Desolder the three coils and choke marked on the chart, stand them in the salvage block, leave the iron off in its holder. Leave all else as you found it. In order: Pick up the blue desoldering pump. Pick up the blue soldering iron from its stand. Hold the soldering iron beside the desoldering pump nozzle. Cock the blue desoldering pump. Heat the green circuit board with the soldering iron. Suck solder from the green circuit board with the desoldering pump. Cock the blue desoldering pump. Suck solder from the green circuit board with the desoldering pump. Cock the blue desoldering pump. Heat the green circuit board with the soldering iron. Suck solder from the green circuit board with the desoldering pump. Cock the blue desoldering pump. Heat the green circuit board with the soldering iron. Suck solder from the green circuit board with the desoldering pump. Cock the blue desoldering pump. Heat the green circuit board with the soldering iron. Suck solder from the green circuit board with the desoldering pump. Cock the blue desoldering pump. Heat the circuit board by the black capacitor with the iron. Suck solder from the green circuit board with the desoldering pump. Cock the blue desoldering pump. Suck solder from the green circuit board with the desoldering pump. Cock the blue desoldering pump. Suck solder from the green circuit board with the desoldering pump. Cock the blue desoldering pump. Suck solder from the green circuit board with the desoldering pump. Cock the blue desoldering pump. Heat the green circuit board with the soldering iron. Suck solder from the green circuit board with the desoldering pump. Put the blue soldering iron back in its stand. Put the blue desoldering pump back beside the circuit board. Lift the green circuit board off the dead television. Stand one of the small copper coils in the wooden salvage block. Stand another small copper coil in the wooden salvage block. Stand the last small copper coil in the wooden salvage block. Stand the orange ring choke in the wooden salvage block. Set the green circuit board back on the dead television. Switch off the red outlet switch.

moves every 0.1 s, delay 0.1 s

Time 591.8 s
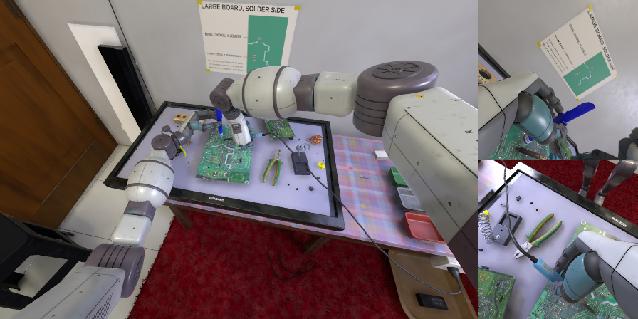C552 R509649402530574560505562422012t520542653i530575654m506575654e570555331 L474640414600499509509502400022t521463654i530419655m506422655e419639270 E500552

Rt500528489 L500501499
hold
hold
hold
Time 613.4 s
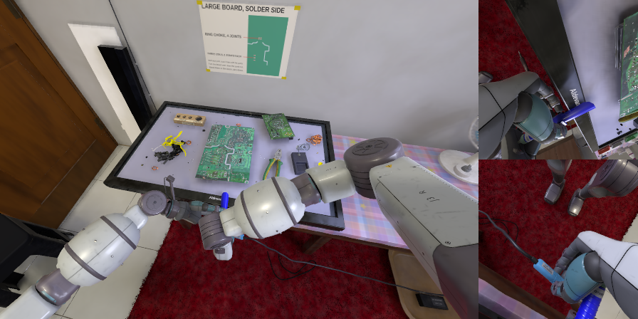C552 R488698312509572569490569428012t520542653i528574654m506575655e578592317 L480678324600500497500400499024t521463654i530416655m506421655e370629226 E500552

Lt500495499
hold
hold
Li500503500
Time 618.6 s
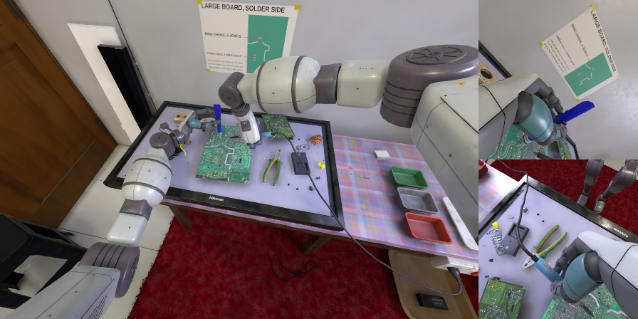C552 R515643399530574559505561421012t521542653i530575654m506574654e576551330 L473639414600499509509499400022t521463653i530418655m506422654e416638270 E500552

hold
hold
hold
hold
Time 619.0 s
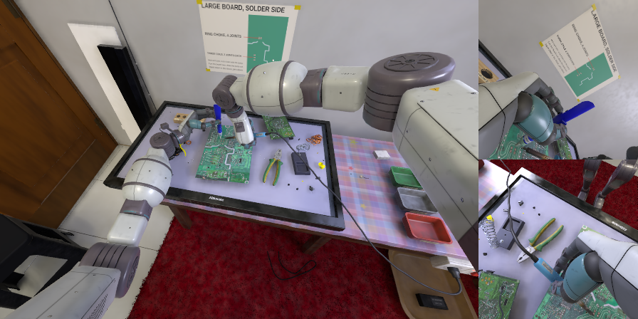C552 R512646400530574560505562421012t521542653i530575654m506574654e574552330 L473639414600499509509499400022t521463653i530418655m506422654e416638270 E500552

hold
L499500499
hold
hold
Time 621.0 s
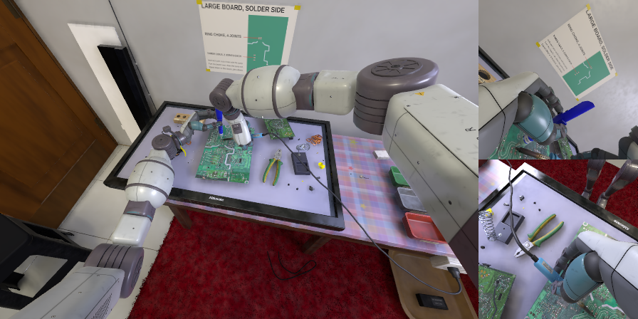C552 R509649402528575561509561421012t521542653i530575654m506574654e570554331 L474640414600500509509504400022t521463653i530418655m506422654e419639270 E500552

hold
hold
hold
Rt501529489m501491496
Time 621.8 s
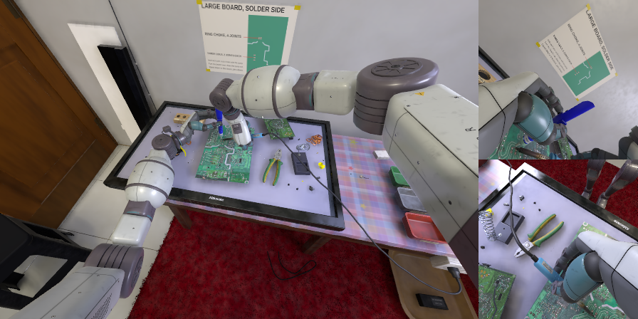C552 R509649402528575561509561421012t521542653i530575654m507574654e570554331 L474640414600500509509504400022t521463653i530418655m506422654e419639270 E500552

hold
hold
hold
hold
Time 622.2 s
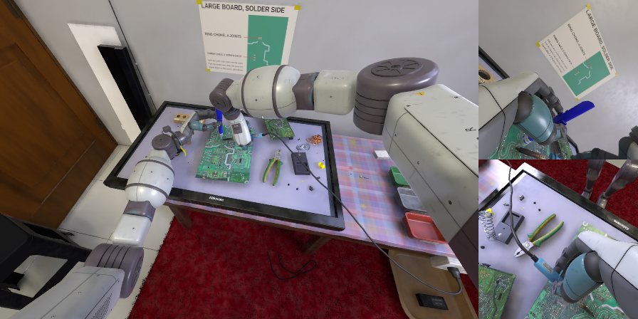C552 R509649402528575561509561421012t521542653i530575654m507574654e570554331 L474640414600500509509504400022t521463653i530418655m506422654e419639270 E500552

hold
hold
hold
hold
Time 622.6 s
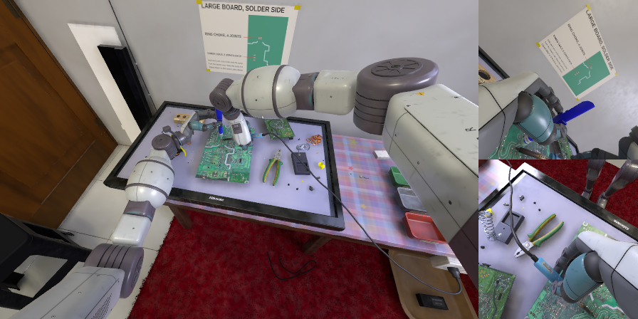C552 R509649402528575561509561421012t521542653i530575654m507574654e570554331 L474640414600500509509504400022t521463653i530418655m506422654e419639270 E500552

hold
hold
L499500500
hold
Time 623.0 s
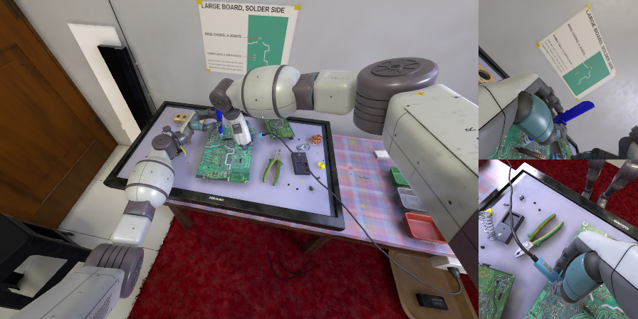C552 R509649402528575561509561421012t521542653i530575654m507574654e570554331 L474640414600500509509504400022t521463653i530418655m506422654e418639270 E500552

hold
hold
hold
hold
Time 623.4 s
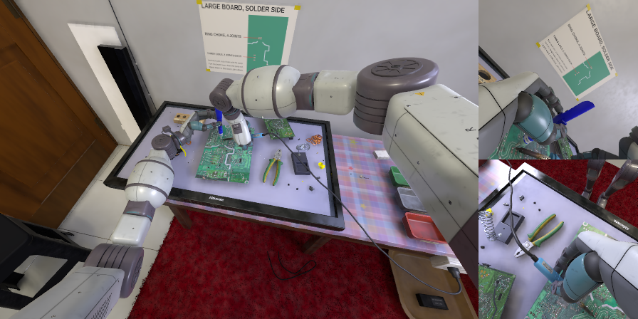C552 R509649402528575561509561421012t521542653i530575654m507574654e570554331 L474640414600500509509504400022t521463653i530418655m506422654e418639270 E500552

hold
hold
hold
hold
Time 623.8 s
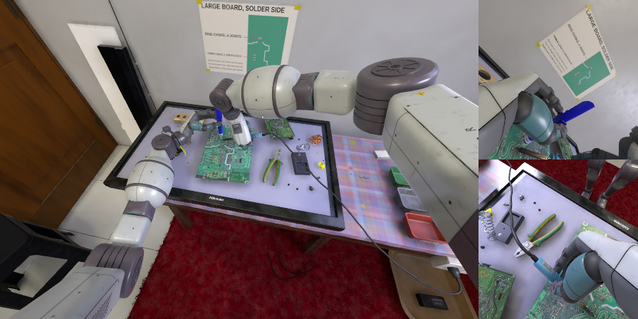C552 R509649402528575561509561421012t521542653i530575654m507574654e570554331 L474640414600500509509504400022t521463653i530418655m506422654e418639270 E500552

hold
hold
L500501499
hold
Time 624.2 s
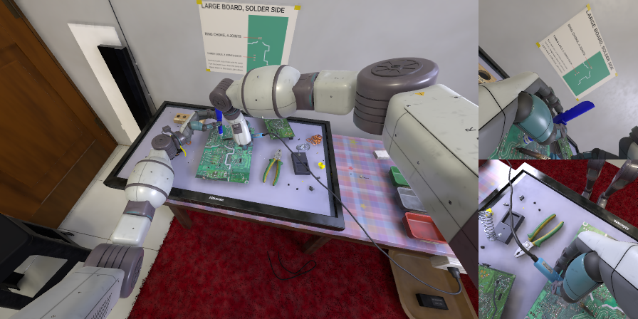C552 R509649402528575561509561421012t521542653i530575654m507574654e570554331 L474640414600500509509504400022t521463653i530418655m506422654e418639270 E500552

hold
Lt500496499i500503499m500501500
hold
hold
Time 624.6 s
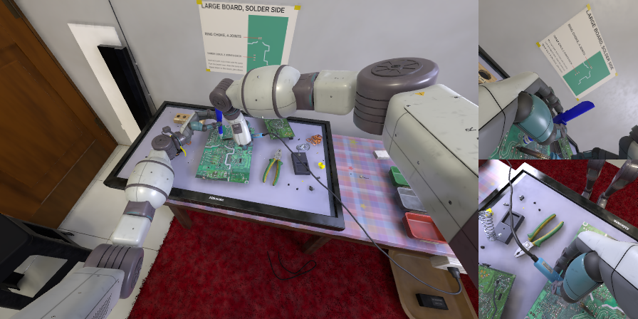C552 R509649402528575561509561421012t521542653i530575654m507574654e570554331 L474641414600500509509504400022t521463653i530418655m506422655e418639270 E500552

hold
hold
hold
hold
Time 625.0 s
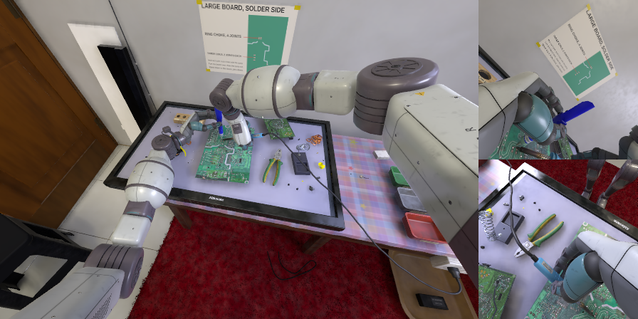C552 R509649402528575561509561421012t521542653i530575654m507574654e570554331 L474641414600500509509504400022t521463653i530418655m506422655e418639270 E500552

hold
hold
hold
Rt500529488i499480492m500492496
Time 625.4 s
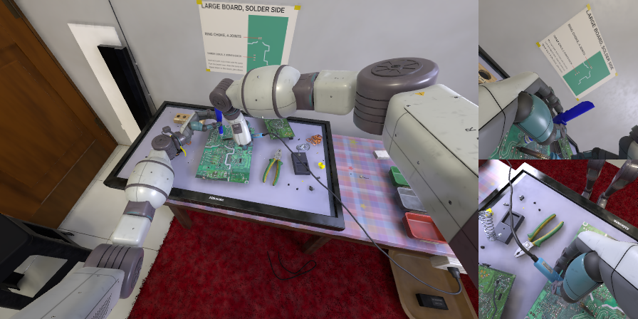C552 R509649402528575561509561421012t521542653i530575654m507574654e570554331 L474641414600500509509504400022t521463653i530418655m506422655e418639270 E500552

hold
hold
hold
hold
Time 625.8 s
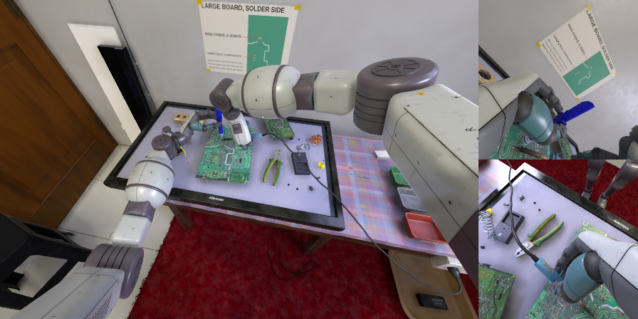C552 R509649402528574561509561421012t520542653i529575654m506574654e570554331 L474641414600500509509504400022t521463653i530418655m506422655e418639270 E500552

hold
hold
hold
hold
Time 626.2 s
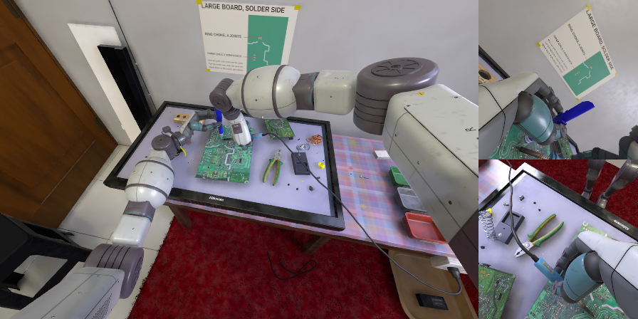C552 R509649402528574561509561421012t520542653i529575654m506574654e570554331 L474641414600500509509504400022t521463653i530418655m506422655e418639270 E500552

hold
hold
R500500499
hold
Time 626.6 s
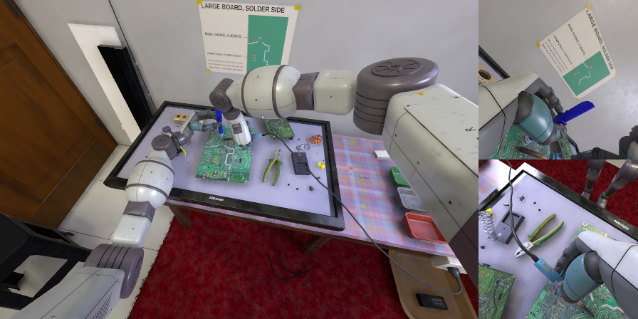C552 R509649402528574561509561421012t520542653i529575654m506574654e570554331 L474641414600500509509504400022t521463653i530418655m506422655e418639270 E500552

hold
hold
hold
L500501500
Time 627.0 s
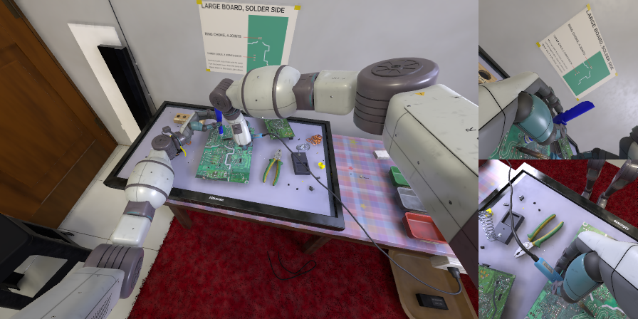C552 R509649402528574561509561421012t520542653i529575654m506574654e570554331 L474641414600500509509504400022t521463653i530418655m506422655e418639270 E500552

hold
hold
hold
hold
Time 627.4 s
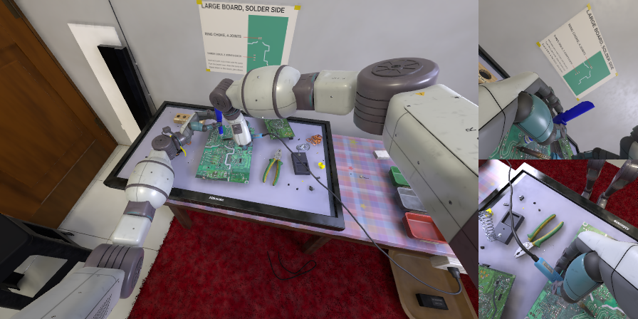C552 R509649402528574561509561421012t520542653i529575654m506574654e570554331 L474641414600500509509504400022t521463653i530418655m506422655e419639270 E500552

R504498499 L499502500
R508497498 L498504500
R507497499 L498504499
hold
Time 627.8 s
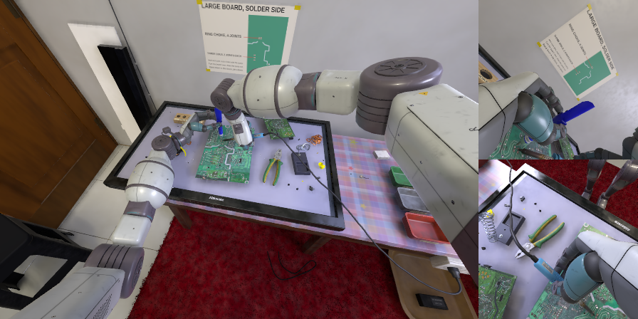C552 R511648401528574561509561421012t520542652i529575654m506575654e572554330 L473642414600500509509504400022t521463653i530418655m506422655e419639270 E500552

hold
hold
hold
hold
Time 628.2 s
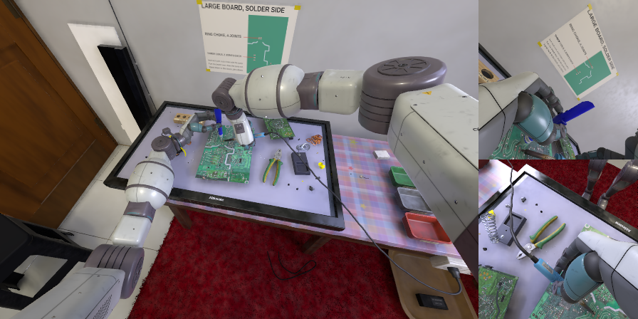C552 R511648402528575561509561421012t520542652i529575654m506575654e572554331 L473642413600500509509504400022t521463653i530418655m506422655e419639270 E500552

L500500501t501494499i500504499
L499500502t502490498i500507499m500503499
Lt502485496i500510497m500505498
hold
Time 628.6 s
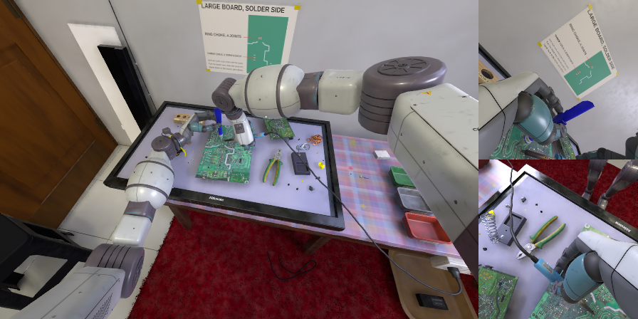C552 R511648402528575561509561421012t520542652i529575654m506575654e572554331 L473642414600500509509504400020t522461653i530419655m506422655e419639270 E500552

Lt501486496m501506498
hold
hold
R504495499 L500493500
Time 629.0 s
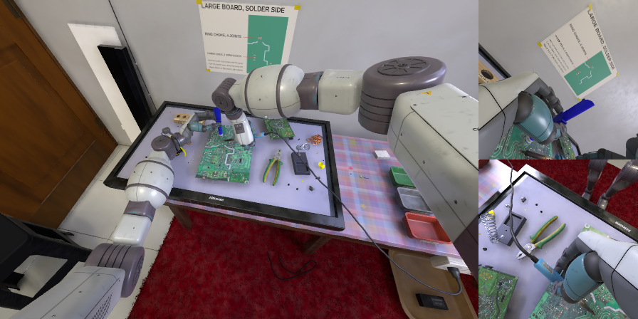C552 R511648402528575561509561421012t520542652i529575654m506575654e572554331 L473642414600500509509504400019t522461653i530420654m506422655e419639270 E500552

R508490498e508490500 L500486500
R510486497 L500480499
R509487496 L500482499
R506493497 L500489500
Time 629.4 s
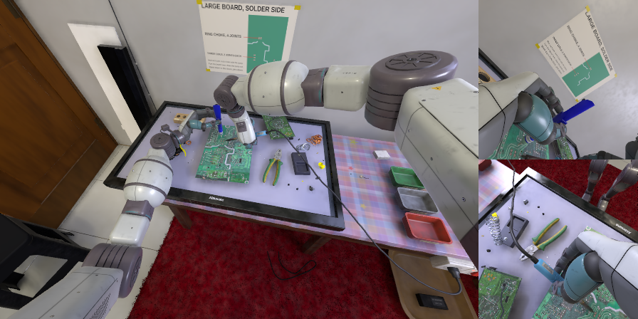C552 R514645401528574561509561421012t519542652i529575654m506575655e576550330 L473637414600500509509504400019t522461653i530420654m506422655e416638270 E500552

L501496500
hold
L500500500
R500499500
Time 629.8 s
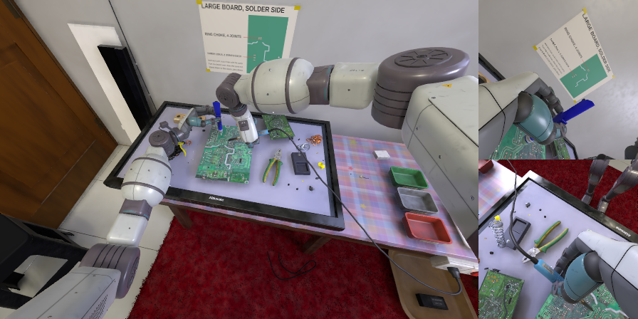C552 R515643400528575560509561421012t519542652i529575654m506576655e577550330 L473635414600500509509504400019t522461653i530420654m506422655e416638270 E500552

hold
hold
L501500500
Rt503528489m500490496
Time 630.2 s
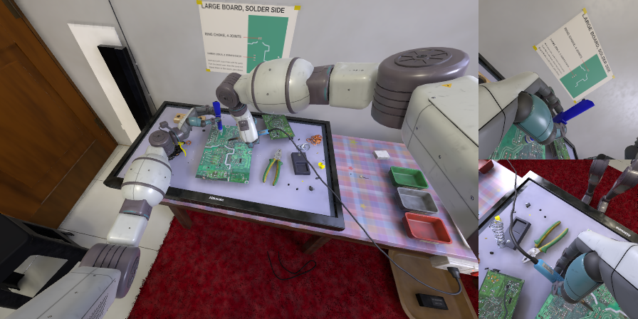C552 R515643400528575560509561421012t519542652i529575654m506576655e577550330 L473635414600500509509504400019t522461653i530420654m506422655e416638270 E500552

hold
hold
R514488489 L492495489499500500500
R527478477 L484491477497500500500
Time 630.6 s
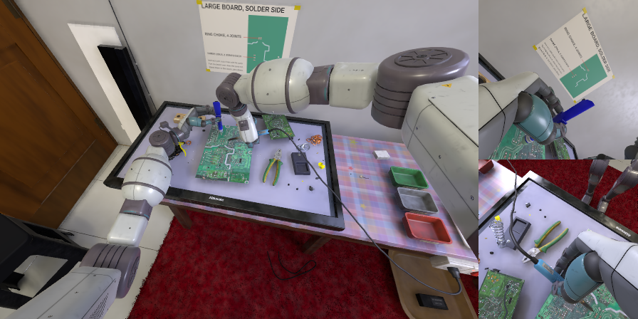C552 R515643400528575560509561421012t519542652i529575654m506576655e579549330 L473635414600500509509504400019t522461653i530420654m506422655e415639269 E500552

R526479463501500501500e545482488 L482492465492501500500e460503467
R512491452500500502500e535491489 L488495459488501500500
R501502445500500503500e530497489 L490502455484502499500
R497507443500501503500e525502490 L491505454483502499500
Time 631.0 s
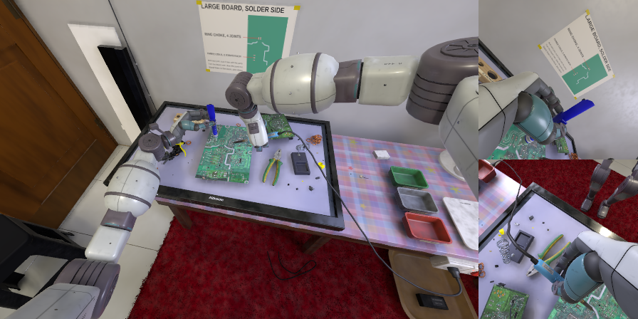C552 R523637385527574561509562422012t518542652i529575654m506576655e595544325 L467632400600502509509491401019t522461653i530420654m506422655e398639255 E500552

R496508442500501503500e520505491 L492504454483502499500
R496508441500501503500e519506491 L493503454483502500500
R496508440500501504500e517507491 L493503454483502499500
R495508441500501504500t505528489e515508492 L493504454483502499500
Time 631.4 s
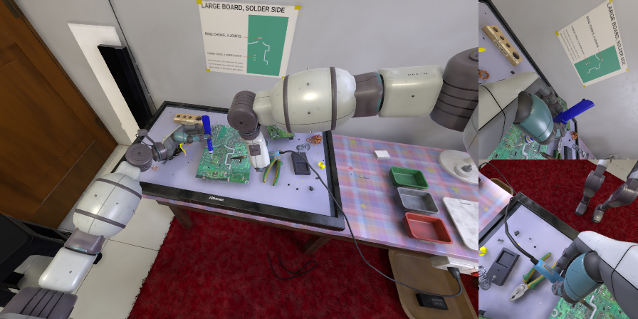C552 R521640361524575562505563423012t518542652i529575654m506576655e603546321 L464634381600503507507467406019t522461653i530420654m506422655e380634240 E500552

R495508442e513510493 L493505454483502499500
R495508442499500503500e510510494 L492504454482503500500
R496508441500501504500e509510494 L492504454482503500500
R496508441500501504500 L493504454483503500500
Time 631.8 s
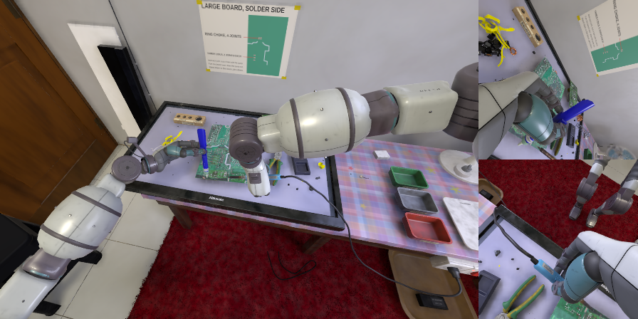C552 R519644338521575562502564423012t519542652i529575654m506576655e607550319 L461636362600503505505445417019t522461653i530420654m506422655e366625228 E500552

R496508441500501503500 L494506454483502500500
R495508443500500503500 L494507456483502500500
R495508443500500503500 L497510459483502499500
R494510444500500504500e495521498 L500513463482503499500
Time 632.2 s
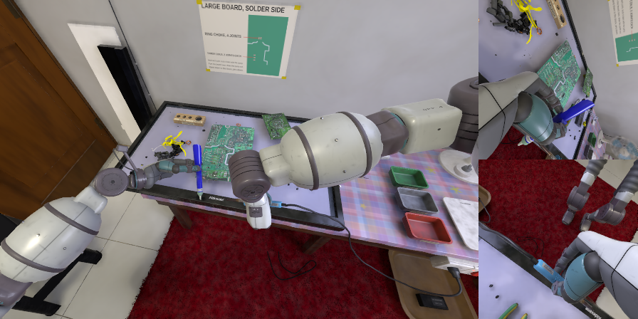C552 R518646317518575563498564424012t519542652i529575654m506576655e608555318 L459638346600504503505429430019t522461653i530420654m506422655e357618220 E500552

R490515449500501504500e488524501 L504517468482503499500
R485521456500501503500 L507520472483502500500
R478530465500501503500 L510524475483502500500
R471537473500500503500 L511524476483502500500
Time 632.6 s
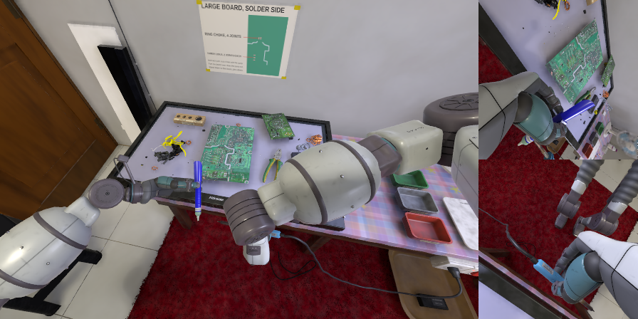C552 R513654295515576564494565424012t519542652i529575654m506576655e600569318 L461645330600503500502413451019t522461653i530420654m506422655e352612216 E500552

R468542477500500503500 L513525477482502500500
R467543478501500503500 L513526477483502500500
R467542478501500504500 L514527478483502500500
R468543479500500504500 L514526478483502500500
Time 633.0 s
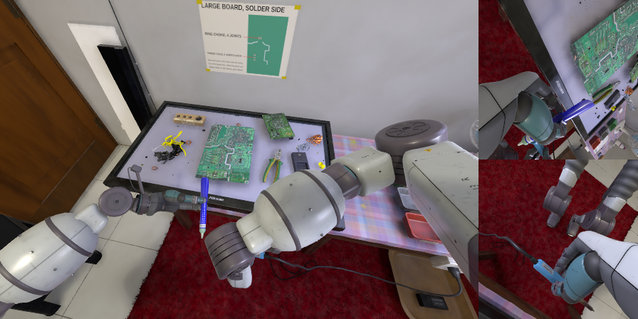C552 R500671286513575565491566425012t519542652i529575654m506576655e586586317 L466656321600501497501404474019t522461653i530420654m506422655e353614216 E500552

R472544483500500503500 L515525480485502500500
R478545489500500502500e478529489 L515524482487502500500
R485546494e484524489 L516524485491501500500
R490544500e491519490 L517522489495500500500
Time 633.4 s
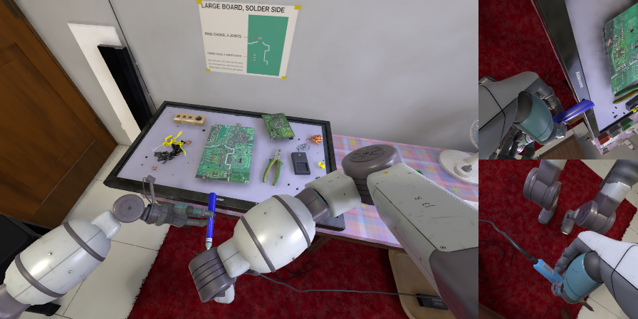C552 R489689280511575565489566425012t519542652i529575654m506576655e576599313 L472666313600500495499400494019t522461653i530420654m506422655e357618217 E500552

R496529509e498509495 L519521491498500501500
R500511520e505496502 L517519495
R501501528t506528489i500480492e508488506 L512517497
R501500528e507488506 L506515499500500500500
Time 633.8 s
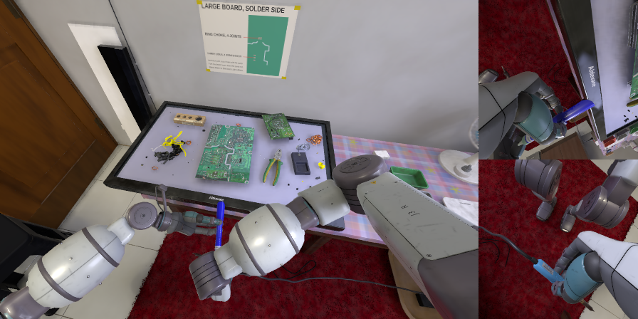C552 R488699284510575565489566425012t519542652i529575654m506576655e575600312 L479674310600500495500400497019t522461653i530420654m506422655e362623217 E500552

R500500520500500501500e505491504 L501509500
hold
L500500500
hold
